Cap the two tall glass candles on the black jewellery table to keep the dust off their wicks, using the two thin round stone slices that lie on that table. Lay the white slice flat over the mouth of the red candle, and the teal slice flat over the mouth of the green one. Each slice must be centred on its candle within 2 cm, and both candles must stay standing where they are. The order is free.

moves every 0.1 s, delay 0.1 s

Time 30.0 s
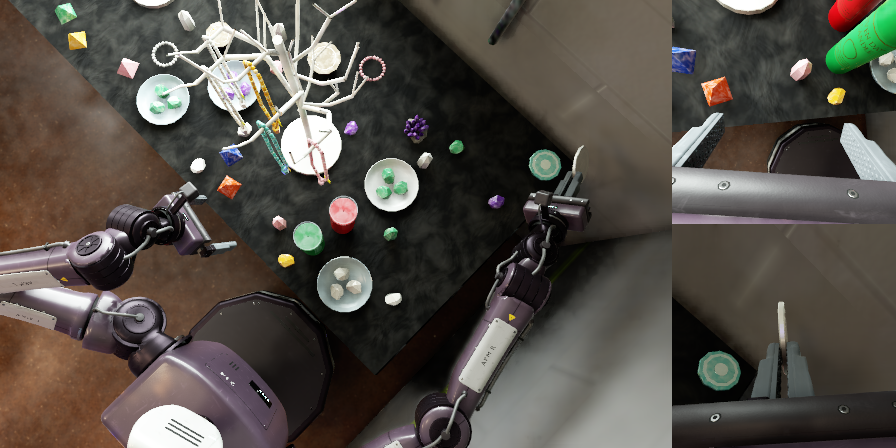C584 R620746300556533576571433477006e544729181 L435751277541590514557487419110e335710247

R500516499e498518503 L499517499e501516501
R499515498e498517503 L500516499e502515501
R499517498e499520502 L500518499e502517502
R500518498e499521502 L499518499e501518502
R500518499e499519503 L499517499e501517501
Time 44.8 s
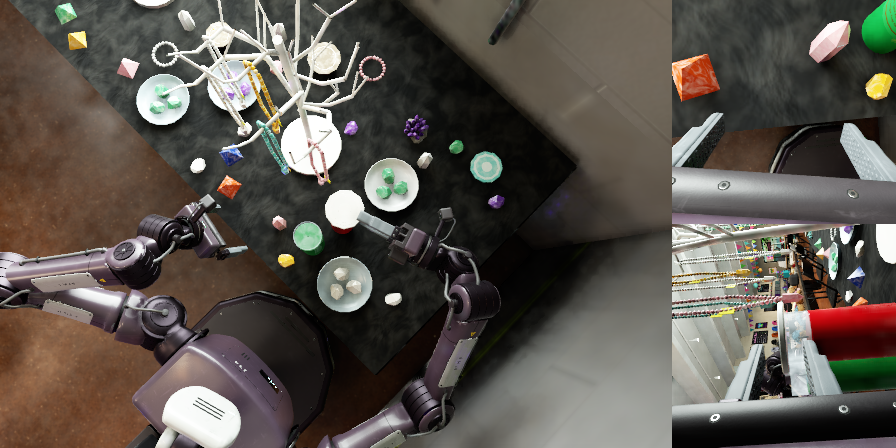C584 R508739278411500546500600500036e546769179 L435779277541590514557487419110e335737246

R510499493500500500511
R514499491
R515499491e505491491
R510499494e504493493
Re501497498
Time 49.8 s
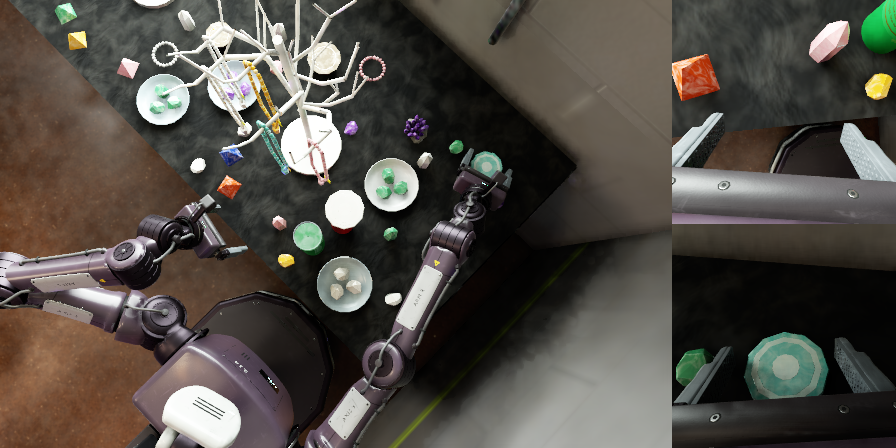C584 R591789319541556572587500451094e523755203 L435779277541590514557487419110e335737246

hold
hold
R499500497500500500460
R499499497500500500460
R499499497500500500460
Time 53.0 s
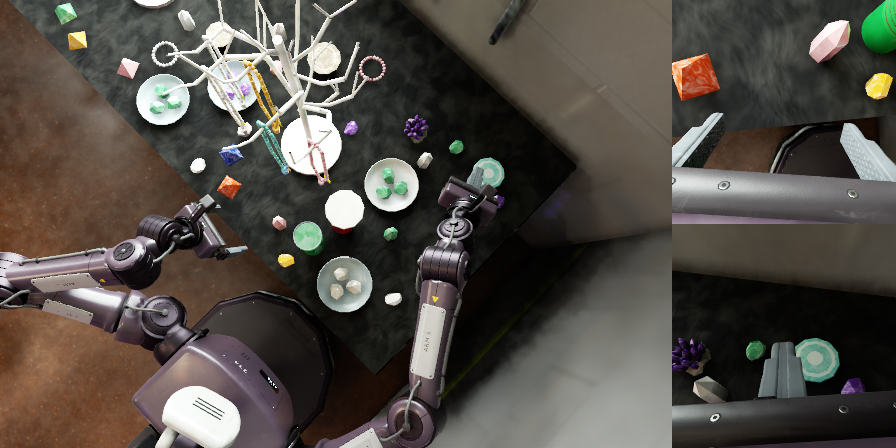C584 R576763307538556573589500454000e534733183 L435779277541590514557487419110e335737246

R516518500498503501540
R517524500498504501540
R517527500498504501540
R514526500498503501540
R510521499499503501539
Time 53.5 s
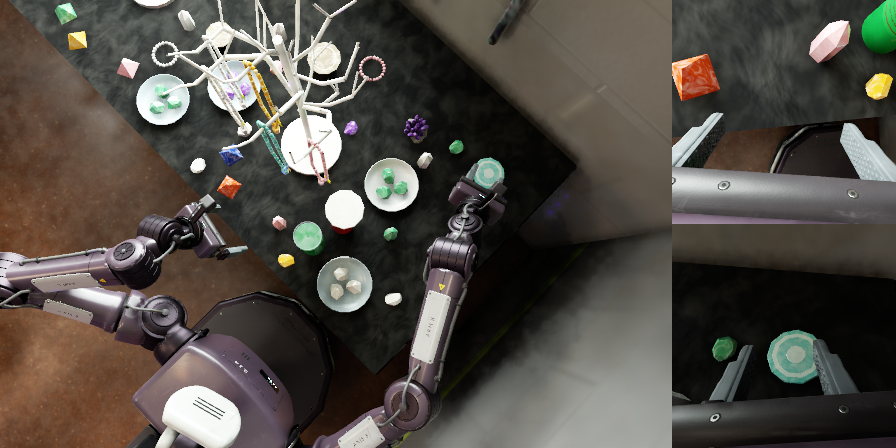C584 R586777308542561568585500448068e533740189 L435779277541590514557487419110e335737246

R505515499
R503510498499502500500
R502505498
hold
hold
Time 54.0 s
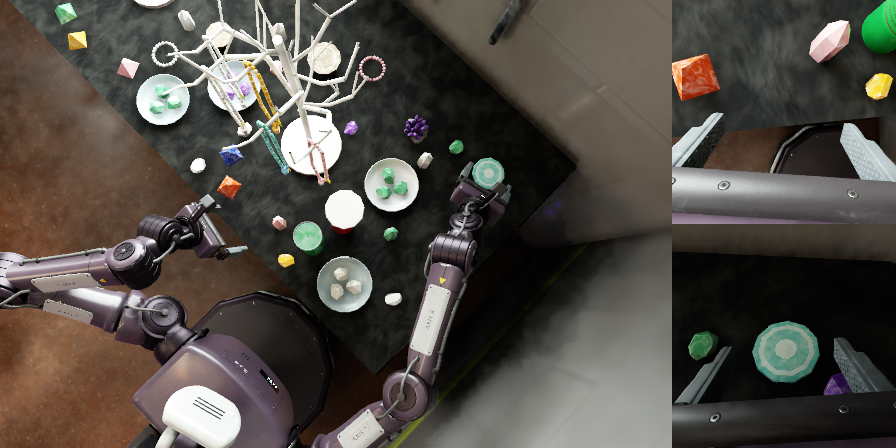C584 R588782308543562566584500445092e532743191 L435779277541590514557487419110e335737246

hold
hold
R500499498
hold
hold
R500499498
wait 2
R504501505
R508504511
R506509512
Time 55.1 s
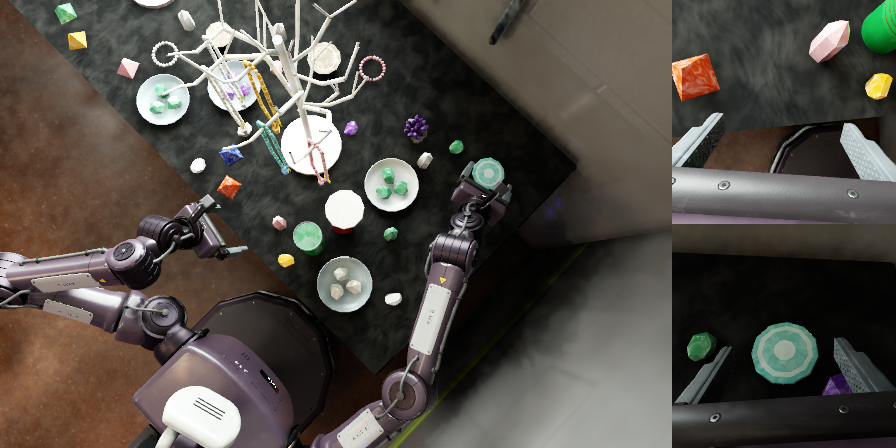C584 R589782310543562566584500446092e529746196 L435779277541590514557487419110e335737246

R505512508
R503512503501500500500
R501510500
R500506498
R499503498
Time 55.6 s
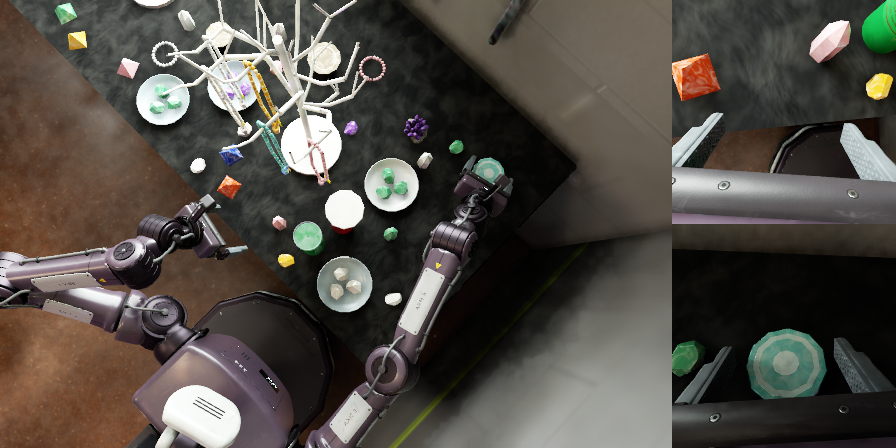C584 R591788314543562566584500446092e525751201 L435779277541590514557487419110e335737246

hold
hold
R500500498500500500460
R500500498500500500460
R499499498500500500460
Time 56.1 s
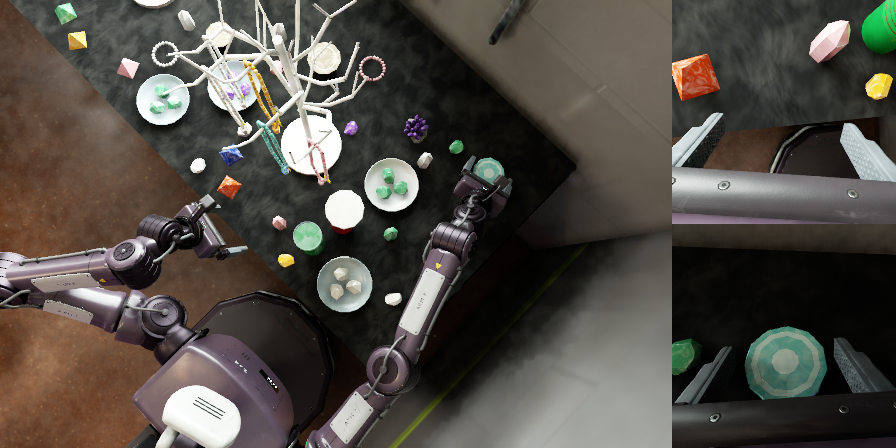C584 R591790314543561566584500446092e525752201 L435779277541590514557487419110e335737246

hold
hold
R499499497500500500460
R499500497500500500490
R499500498500500500490
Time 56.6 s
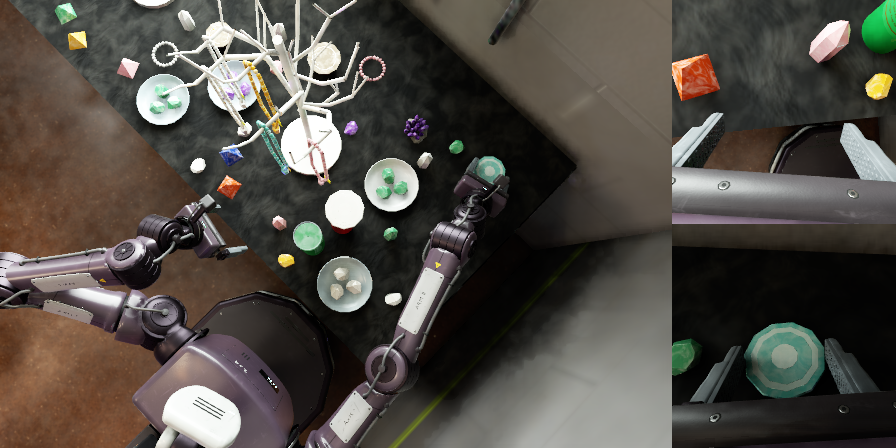C584 R591789314543562566584500446075e525752201 L435779277541590514557487419110e335737246

R500500498500500500490
hold
hold
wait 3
R499499498500500500515
hold
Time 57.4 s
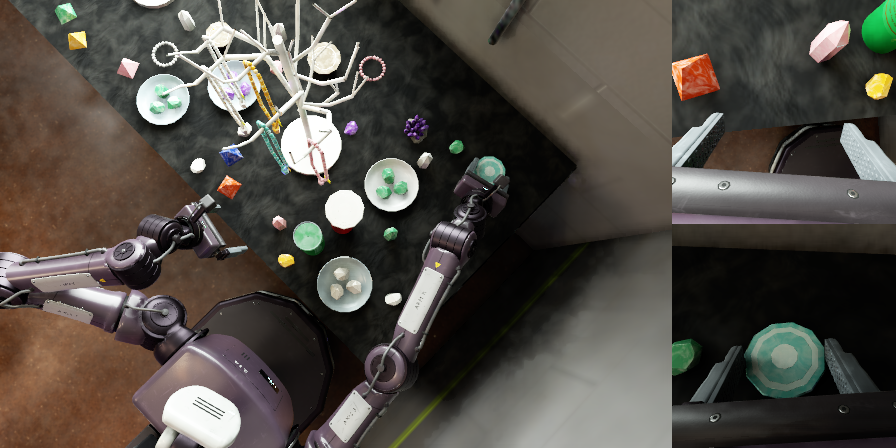C584 R591789314543562566584500446075e524752202 L435779277541590514557487419110e335737246

hold
hold
hold
hold
R500499498502497499500
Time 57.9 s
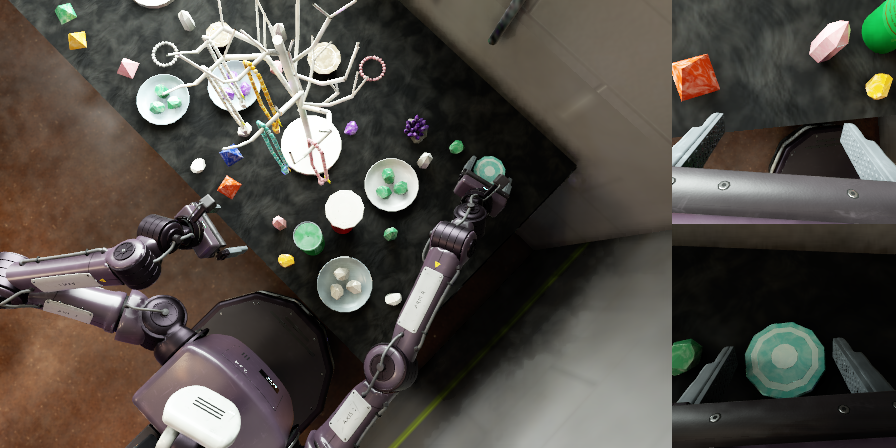C584 R591789314543562566584500446090e524752202 L435779277541590514557487419110e335737246

R500499501504492498500
R501499501504490498500
R500501501503491499500
R499501501502494499500
hold
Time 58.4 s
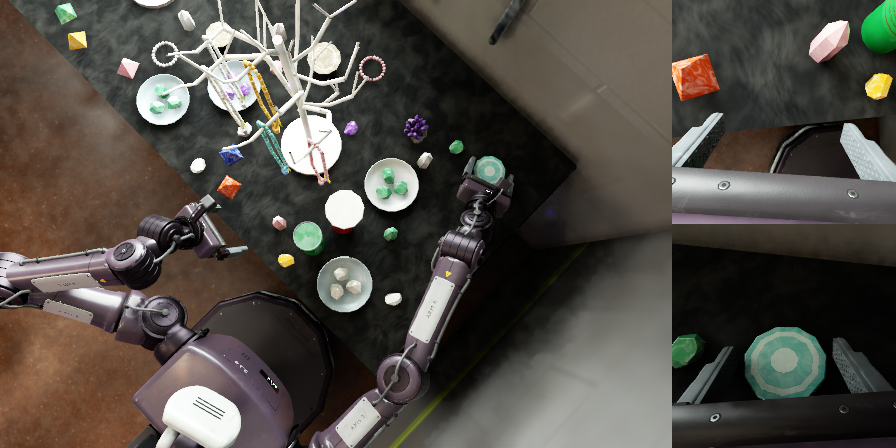C584 R592790315535557574590500457090e531752196 L435779277541590514557487419110e335737246

hold
R500500498500499500460
R500500498500500500460
R500500498500500500460
hold
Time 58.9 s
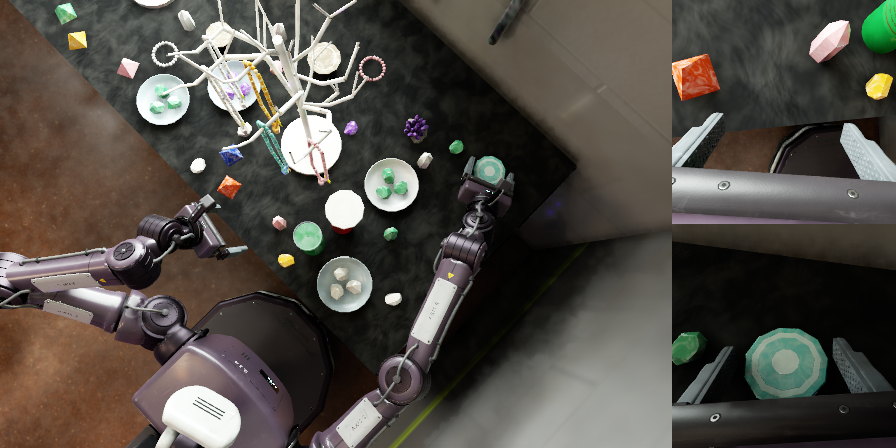C584 R592790315534557575591500459090e531752196 L435779277541590514557487419110e335737246

R500500498500500500460
R499500498500500500490
R499500498500500500490
R499500498500500500490
hold
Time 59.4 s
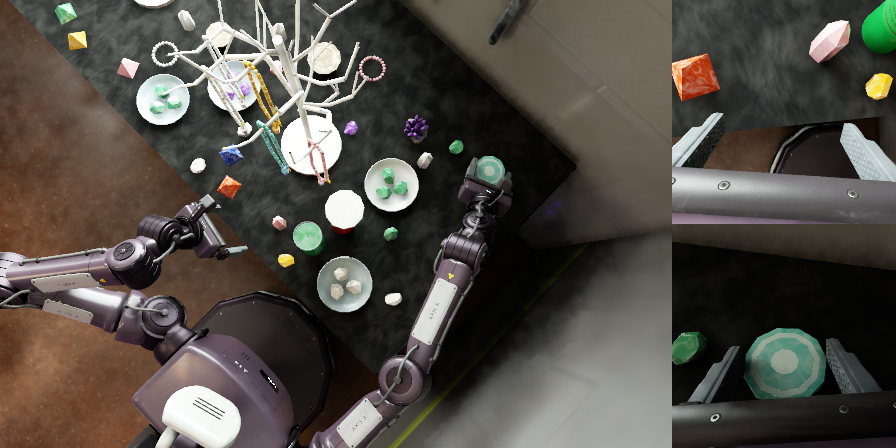C584 R592790315534556576591500459078e531752196 L435779277541590514557487419110e335737246

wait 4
R498496497
R495491496
R492483494
R488477491
R483469487500499500500
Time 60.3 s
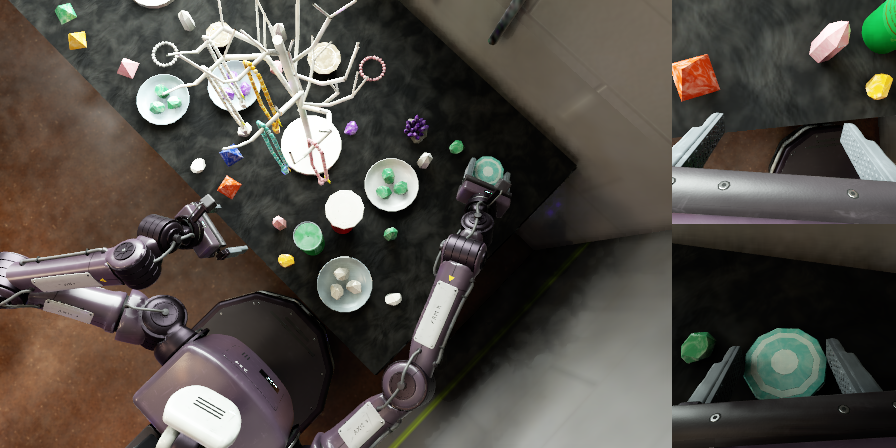C584 R590786314534556575591500459078e533749193 L435779277541590514557487419110e335737246

R478465484
R474462481500499500500
R471461480
R469462478500499501500
R468463477500498500500e500476477
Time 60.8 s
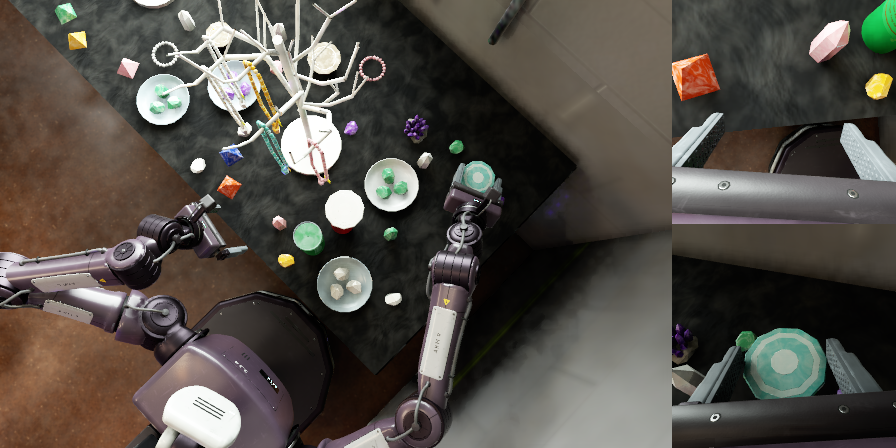C584 R577767306533556576592500461078e538736180 L435779277541590514557487419110e335737246

R467465476
R466467476
R465468475499499501500
R464469475499498501500
R462472474
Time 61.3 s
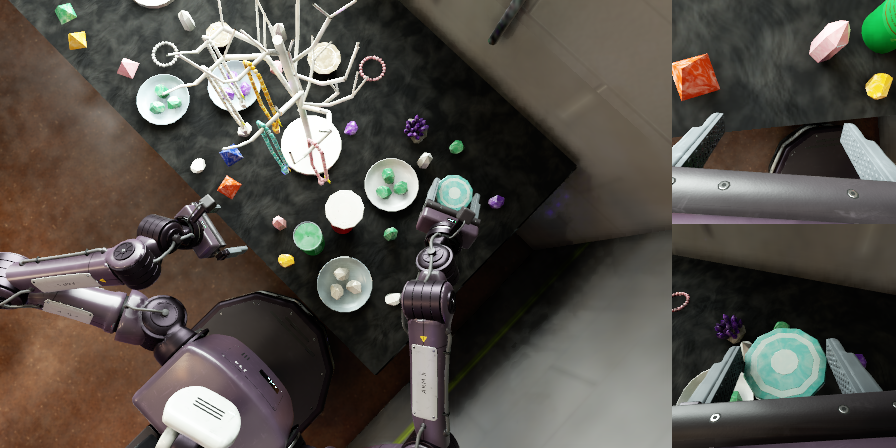C584 R558748293531556577593500463078e537724167 L435779277541590514557486419110e335737246

R462474473500499500500
R461475473500499500500
R460478472500499501500e492485484
R459481472500499501500
R458483471500498500500
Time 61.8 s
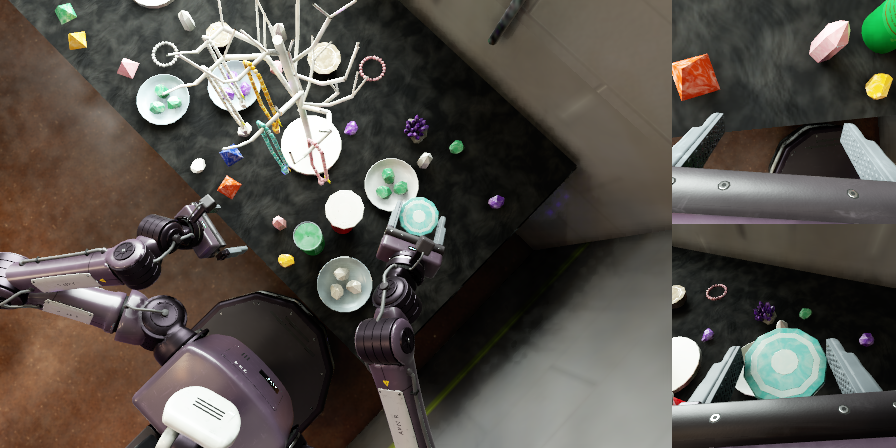C584 R536734279529556577594500465078e534717156 L435779277541590514557486419110e335737246

R457487471
R456490471499499501500e489488488
R455495471499499501500e484484484
R456500472e485486484
R465503477500499500500e490492491
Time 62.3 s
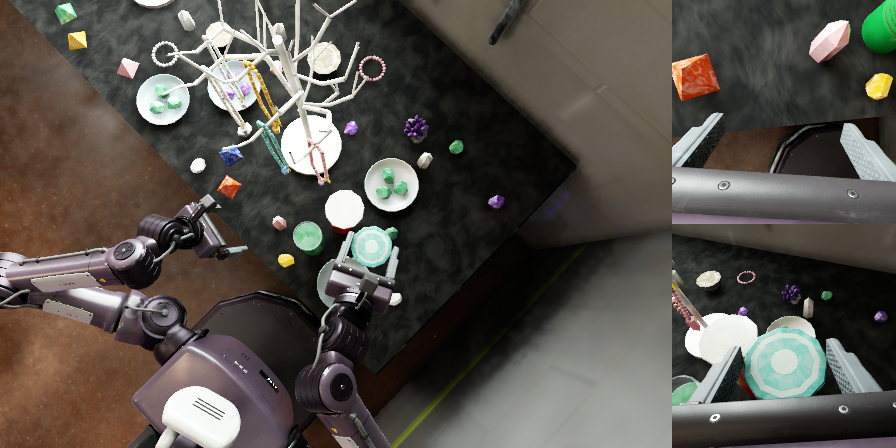C584 R512728263527556578594500467078e528709148 L435779277541590514557487419110e335737246

R476504485e495496496
R488503492
hold
hold
hold
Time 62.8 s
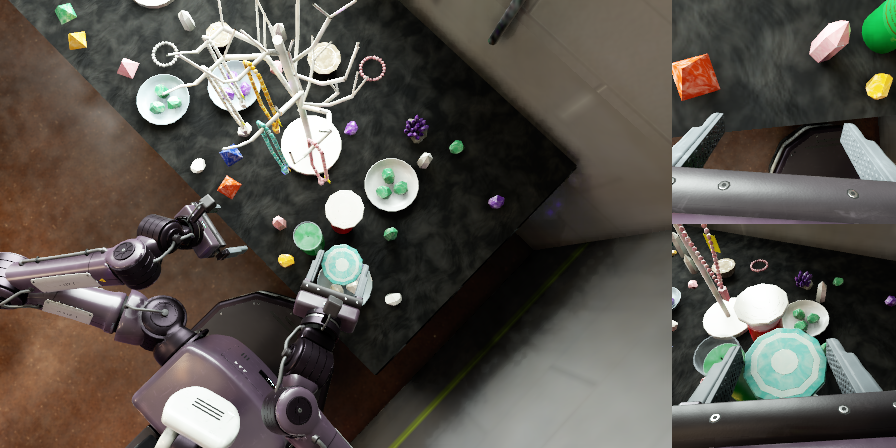C584 R500730256527556578595500468078e525707145 L435779277541590514557487419110e335737246

R490499507
R479500515
R472502521
R470503523
R473506520
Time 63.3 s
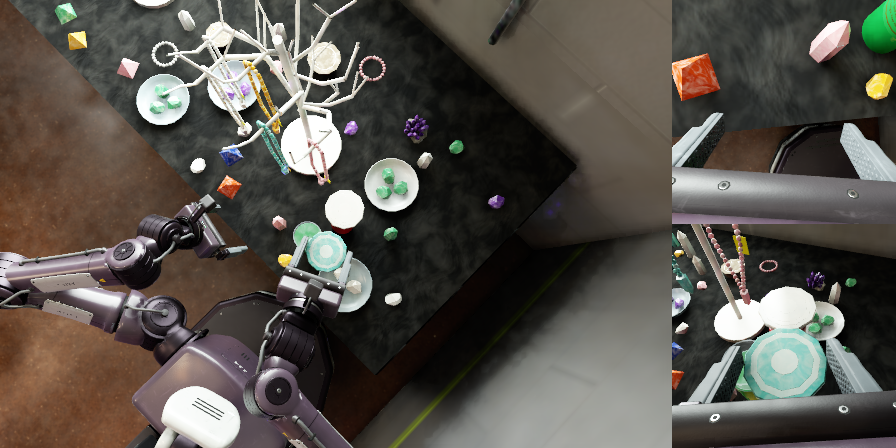C584 R491731264527557578595500468078e520704152 L435779277541590514557487419110e335737246

R479509515
R487511508e492498511
R494510503e497499505
R497507501e500501503
R499505500e501502502
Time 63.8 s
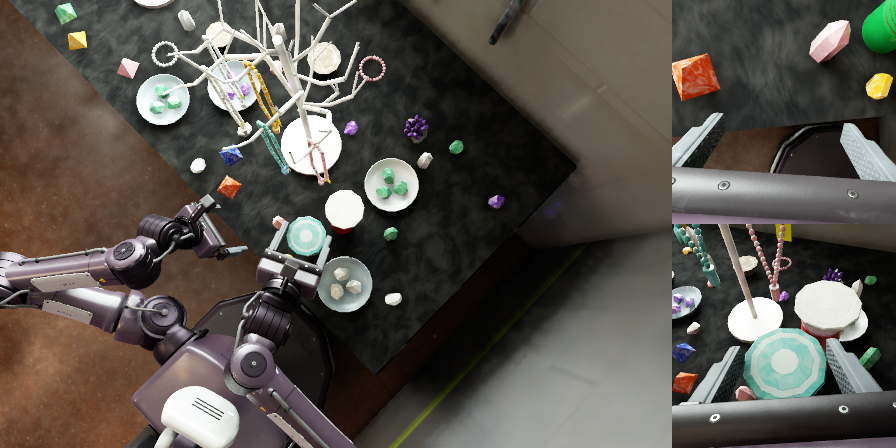C584 R483736271527556578595500468078e513702162 L435779277541590514557487419110e335737246

Re501501501
hold
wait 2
R501500498500500500521
hold
R500499499
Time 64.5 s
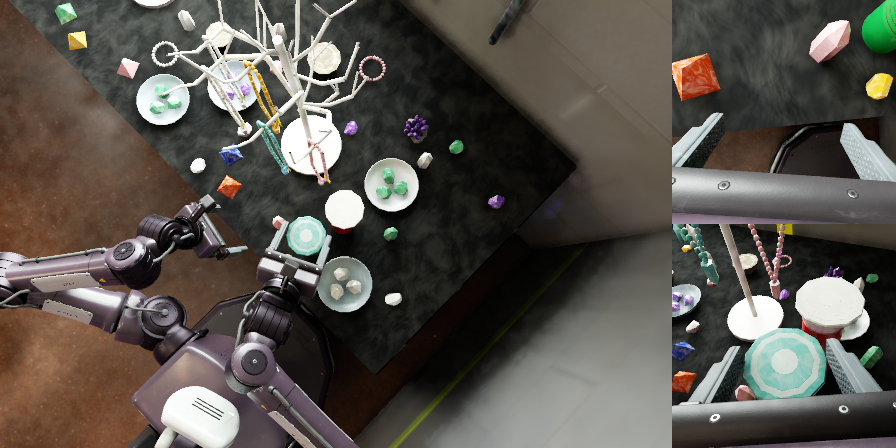C584 R483737271526556578595500468078e514702162 L435779277541590514557487419110e335737246

hold
hold
hold
R500494497
R500484495
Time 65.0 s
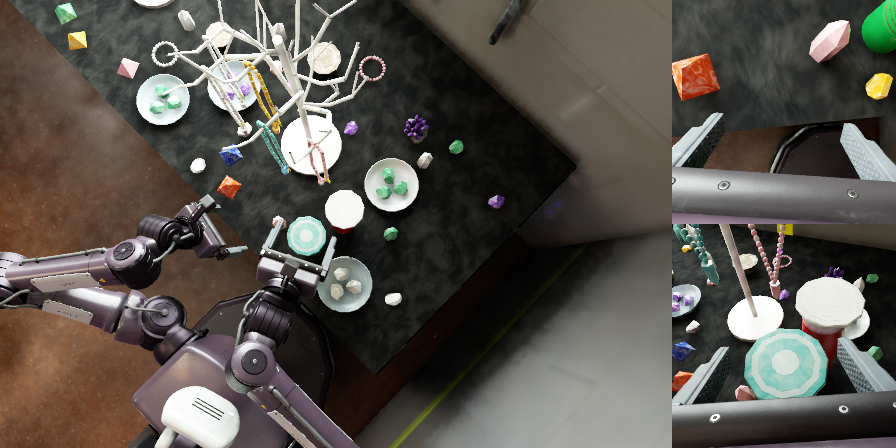C584 R483736271527556578595500468099e513702162 L435779277541590514557487419110e335737246

R500474487500500500511
R499466476
R498467469
R498475468
R499485476
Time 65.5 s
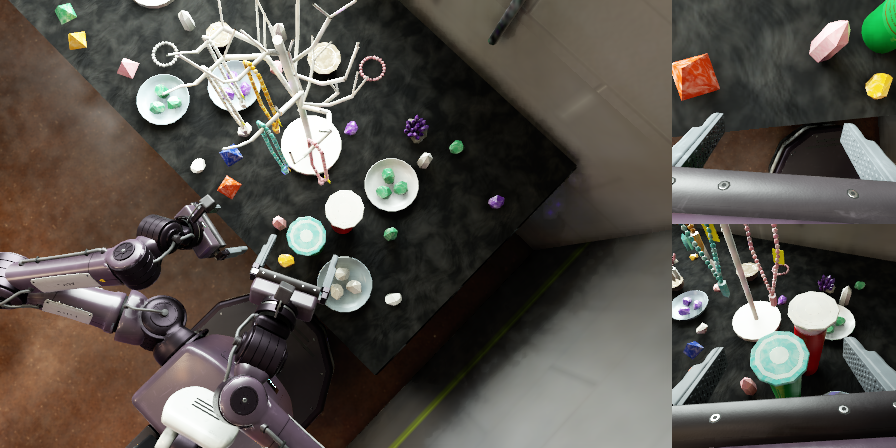C584 R482722260526556578595500468110e512700155 L435779277541590514557487419110e335737246

R500494489
hold
hold
hold
hold
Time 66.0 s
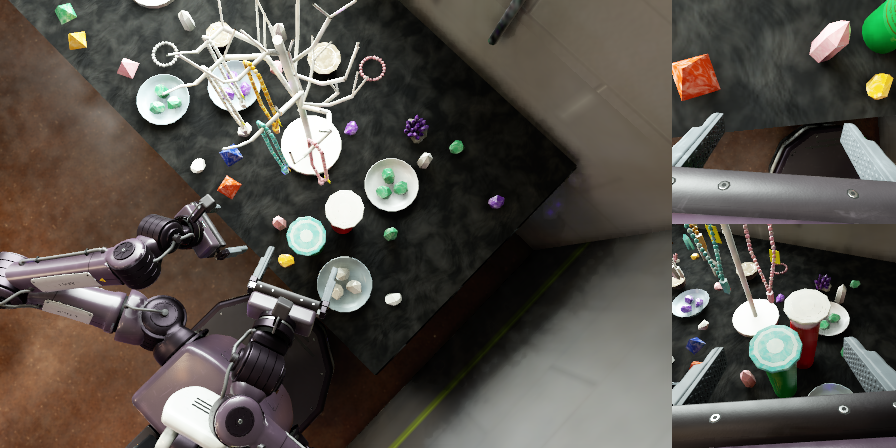C584 R482720256526556578595500468110e512699151 L435779277541590514557486419110e335737246

hold
hold
hold
hold
hold
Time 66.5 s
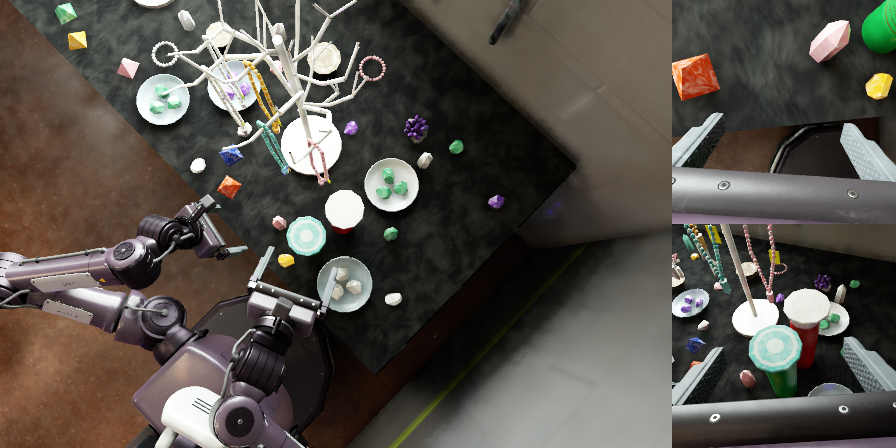C584 R482720256527556578595500468110e512699151 L435779277541590514557487419110e335737246

hold
hold
hold
hold
hold
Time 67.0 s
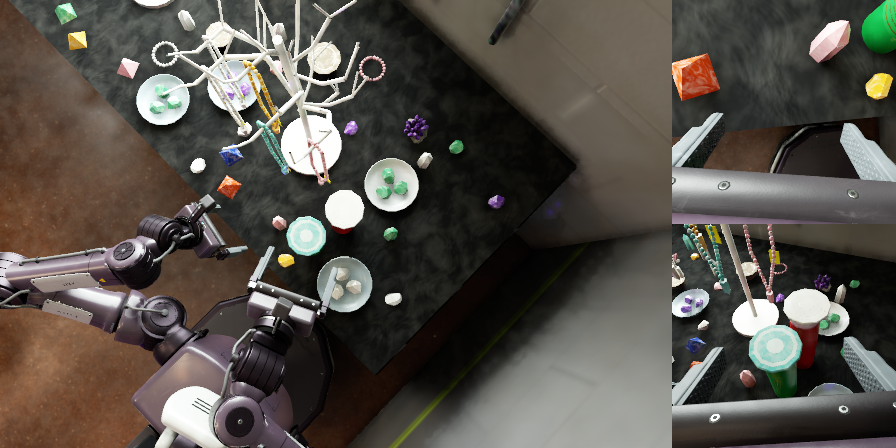C584 R482720256527556578595500468110e512699151 L435779277541590514557487419110e335737246

done
